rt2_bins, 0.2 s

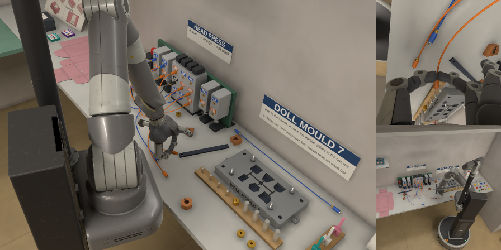R 327 346 79, 29 -3 -96, 74 64 20, 0, tips 0 -14 158, 30 105 171, 0 7 160, -30 106 171. Base. Camera -22 -604 1107, 30 69 -66, 94 -35 6

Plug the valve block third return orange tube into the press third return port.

0 132 135 148 136 119 174 255 128 129 127 128 126 129 128 127 127 128 127 128 128 128 128
